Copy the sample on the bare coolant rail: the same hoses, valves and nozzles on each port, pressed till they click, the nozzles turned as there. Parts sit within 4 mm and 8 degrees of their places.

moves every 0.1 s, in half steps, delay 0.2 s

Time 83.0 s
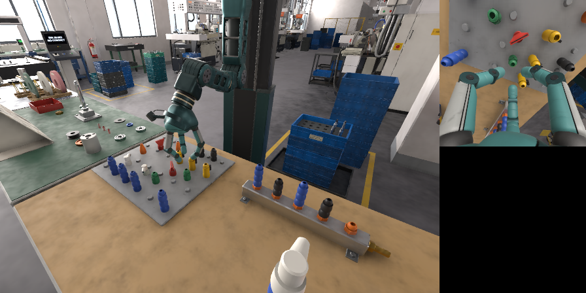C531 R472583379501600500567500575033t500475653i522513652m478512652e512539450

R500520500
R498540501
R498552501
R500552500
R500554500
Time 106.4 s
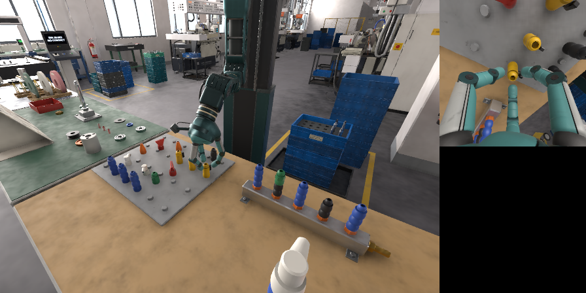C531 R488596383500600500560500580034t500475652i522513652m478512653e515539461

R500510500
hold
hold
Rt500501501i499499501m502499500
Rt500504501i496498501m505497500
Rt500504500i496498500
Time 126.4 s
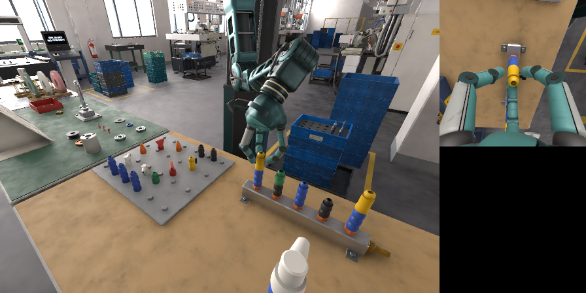C531 R526570360500600500588500547034t500475652i522513652m479512652e521535426

R403466501501526502500
R394486505501530502500
R390498510501532502500
R392508516498532501500
R395514524498534501500
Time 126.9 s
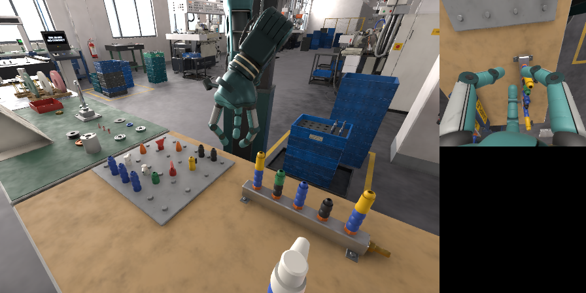C531 R503558361500600501597499525033t500475652i522513652m479512652e514534421

R402518534499536503500
R406518543499536503500
R414520555501536502500
R423522568501538502500
R436522580499538503500
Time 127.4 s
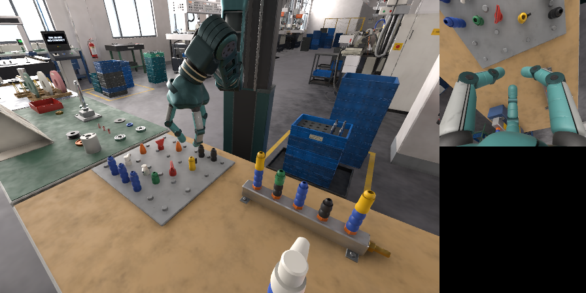C531 R479562368500600500600500497033t500475652i522513652m479512652e507535425

R448520590498536501500
R459520596500536500500
R467522600501534502500
R474526603501532502500
R481528603501530502500
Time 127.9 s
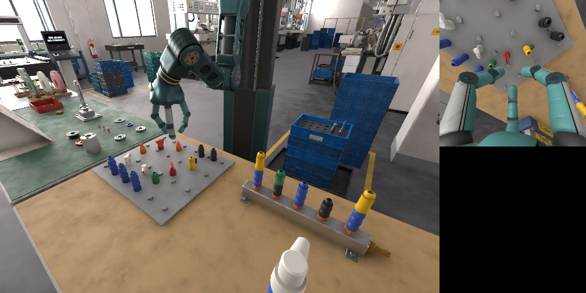C531 R462568390501600499593499463033t500475652i522513652m479512652e505538437

R486534602501530502500
R488542598503528501500
R493546578502522499500
R495548549500514500500
R497534524
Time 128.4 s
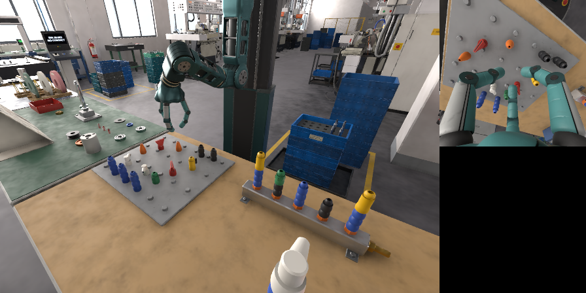C531 R457577419500600500578499437033t500475652i522513652m479512652e515539454

R500516507501502502500
hold
R500500500
hold
R500512500
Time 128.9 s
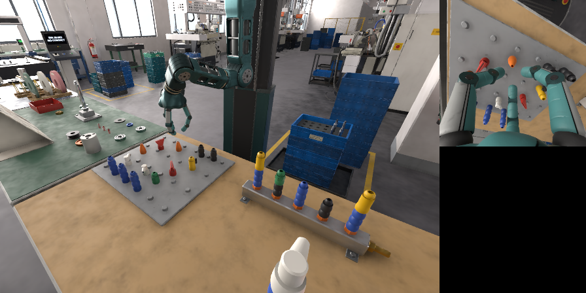C531 R456583424500600499575499433033t500475652i522513652m479512652e518539456

R499530498
R500548500
R500560500
R500564500
R500566500
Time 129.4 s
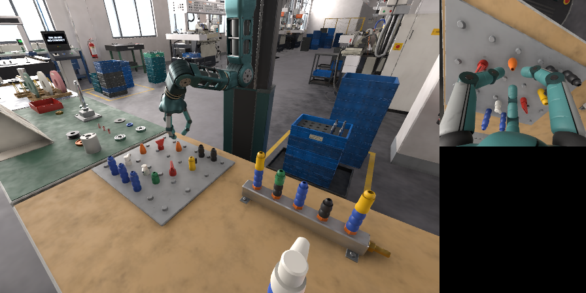C531 R456589424500600500575500433033t500475652i522513652m479512652e518539456

R500552500
R500532500
R499514498
hold
R500500500
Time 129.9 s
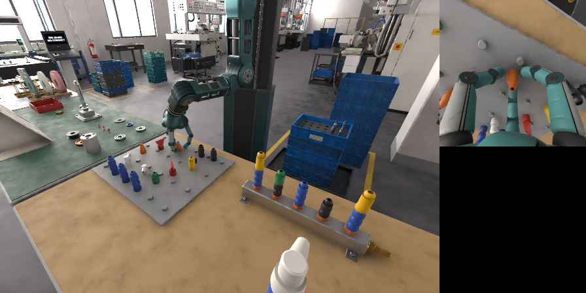C531 R456604424500600500575500433033t500475652i522513652m479512652e518539456

Rt500503500i497498500m502499500
Rt500504500i496497500m503498500
Rt500504500i496497500
Rt500504500i495497500m503498500
Rt500504500i495497500m503498500
Rt500504500i495497500m503498500
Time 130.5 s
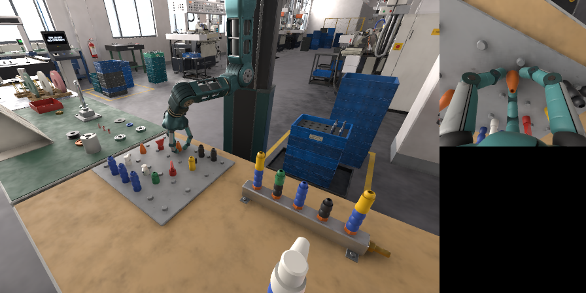C531 R456604424500600499575500433026t500479652i519511653m481511652e518539456

Rt500501500i498499499m501500500
Rt500511495i485492492m514492493
Rt500520489i474485482m525486484
Rt500525485i468482476m531482477
Rm530483478
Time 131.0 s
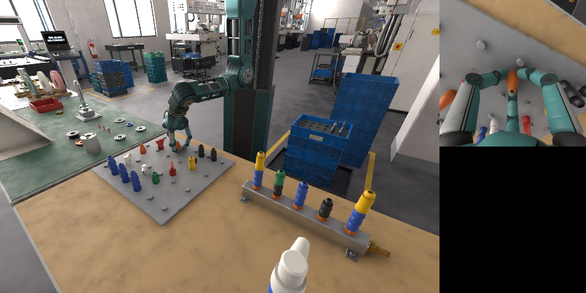C531 R456604424500600499575500433019t500482652i515509652m484509652e518539456

R502494499
R501476497
R502456489500498500500
R510444459500490500500
R519442429500484500500
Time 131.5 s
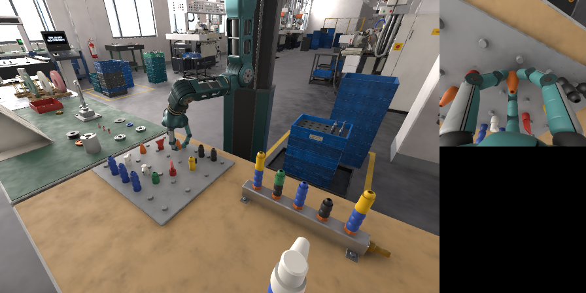C531 R456601424500600499575500433018t500483651i515508652m484509651e518539456

R525450410502480499500
R527460401502478499500
R530466399499476498500
R533470400499476498500
R538474401499476498500
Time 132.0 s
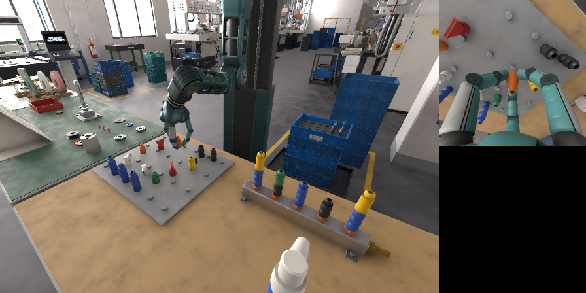C531 R463587400499600500586500449018t500483651i514508652m484509651e511539448

R544476402499476498500
R549476405499474498500
R554474409500472500500
R560474415500472500500
R566474420499474498500t500518490i476486484m523487485
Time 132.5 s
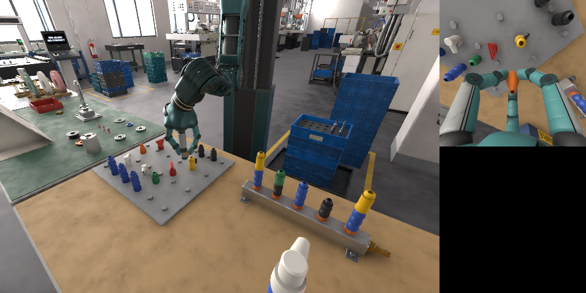C531 R474581377500600500595500468018t500483651i514508652m484509651e507538435

R575474426499474498500t500519490i475486483m524486484
R583474433499472498500t500517491i477487485m522487486
R588474444499472498500t500518490i476487484
R592474451499474498500t500517492i478487486m521488487
R597476457499474498500
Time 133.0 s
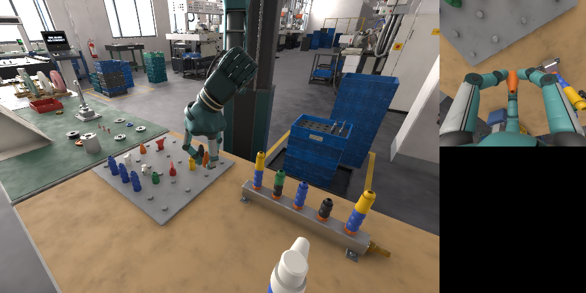C531 R496573355500600500600500495018t500483652i515508652m484509651e513533418

R600476465499474498500t500518490i476487484m523487485
R602478471500474500500t500517491i478487486m521488487
R602480476500476500500
R606484481499476498500
R607488482499476498500
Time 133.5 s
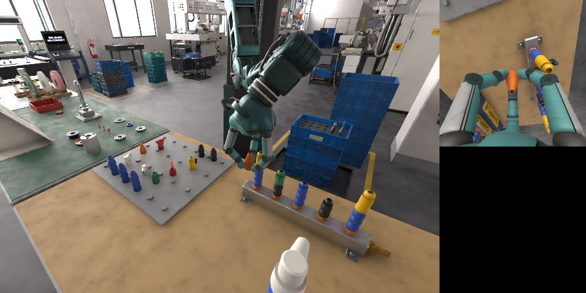C531 R523567346499600500598501519018t500482652i515508652m484509651e524528411

R606498485499476498500
R599510488502478499500
R572524492502484499500t500518490i477487484m522487485
R541530496499492498500t500521488i474485481m525485482
R516520499t500523487i471483479m528483480
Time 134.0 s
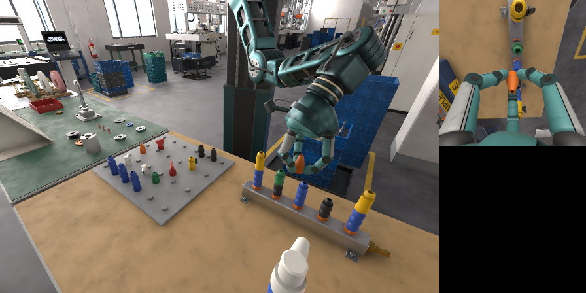C531 R549568343499600501592501538018t500482652i514508652m484509651e535523407

R503506501499498498500t500521488i473485481m526484482
Rt500517491i479488486m521487487
Rm521487487
R500504500m521487487
R500516500m521487487
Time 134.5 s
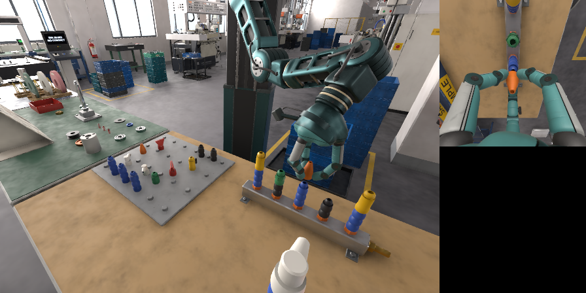C531 R551571343500600500592500540018t500483652i514508652m484509651e536523407

R499526503
R498526501
R498522501
R498516501
R500514500
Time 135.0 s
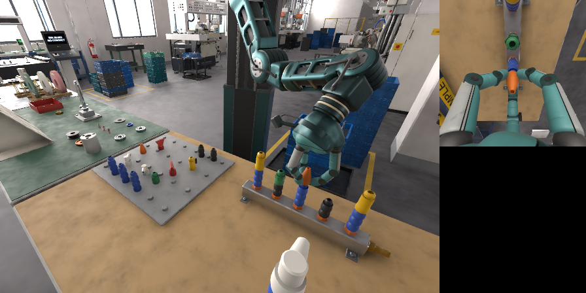C531 R551576343500600500592500540018t500483652i515508652m484509651e536524408

R498516501
R498518501t500519489i476486483m524485484
R497522502t500522487i473484481m526484481
R497524502t500524486i471483479m529482479
Rm529482479
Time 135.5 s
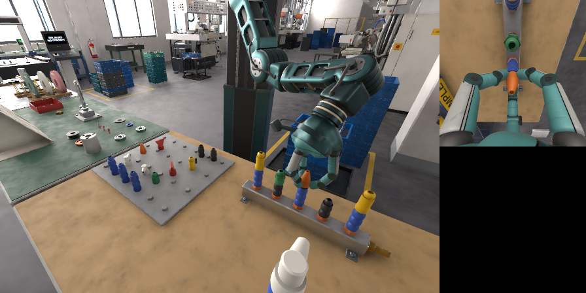C531 R551578343500600499592500540018t500483651i514508651m484509651e536524408

R498518501m529482479
Rm529482479
hold
R501502497500500500500
hold
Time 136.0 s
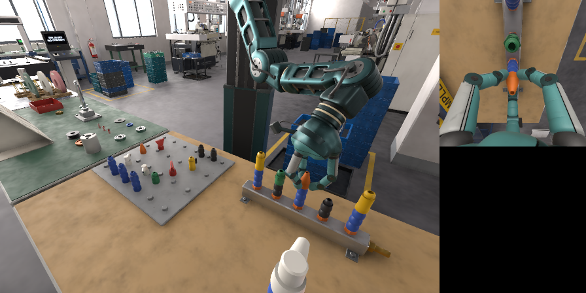C531 R551579343500600499592500540018t500483651i514508651m484509651e536524408

hold
hold
hold
R500500500
hold
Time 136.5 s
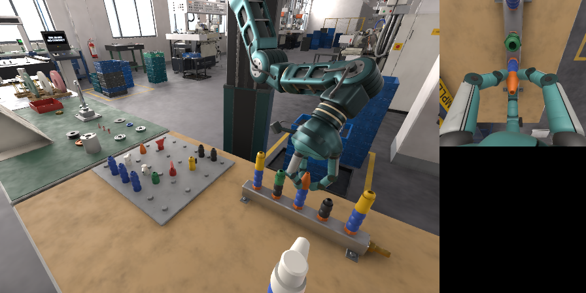C531 R551579343500600499592500540018t500483651i514508651m484509651e536524408

hold
hold
hold
R500500500
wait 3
Rt500515493i481489489m519488489
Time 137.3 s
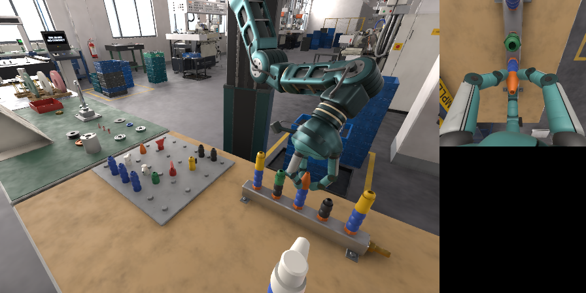C531 R551579343500600499592500540018t500482652i515508652m484509651e536524408

Rt500503499i496498499m504498499
Rt500499500i501500500m499500500
Rt500499500
Rt500499499i501501499m499501499
Rt500498499i502501499m498501499
Rt500497500i503502500m497502500
Ri502501500m498501500
R498492501i503502501
R498472501501500502500t500498501m499501501
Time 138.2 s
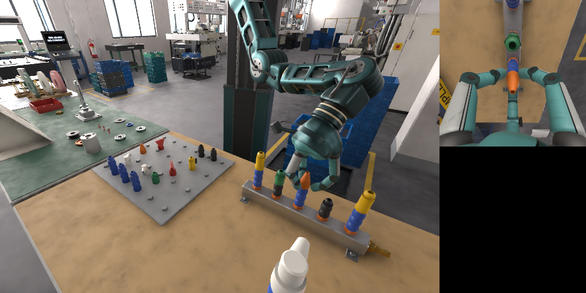C531 R551579342500600499592500540027t500478651i518511651m480511651e536524408

R497446502i502501501
R497418502t500498500i502501500m499501501
R482410505502498499500
R450426515502494499500t500499500
R421456526501490502500
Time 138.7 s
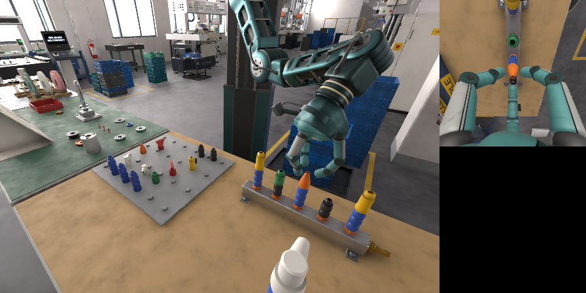C531 R549563343500600499592500540033t500475652i522512652m479512652e536523407

R402488531501486502500
R397510534500486500500
R401524539500486500500
R405532541501486502500
R409536544501486502500
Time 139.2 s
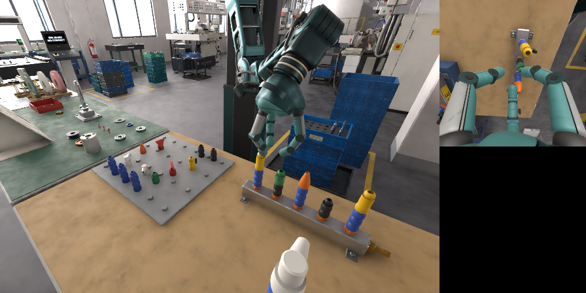C531 R525560352500600499586500550033t500475652i522513652m479512652e523532417

R410536550500486500500
R414536555500486500500
R417536560500486500500
R421538565498486501500
R425536567499486503500
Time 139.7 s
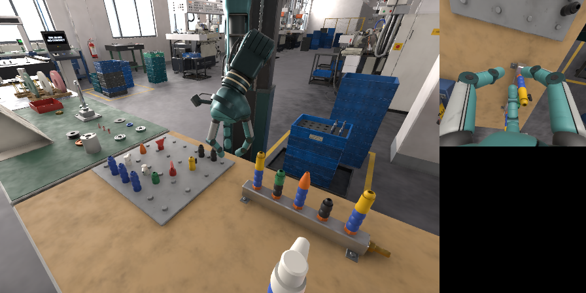C531 R501569365501600500579499562033t500475652i522513652m479512652e513538436

R427536570501486502500
R429536573500486500500
R431536577498488501500
R438532569498488501500
R453526555501490502500
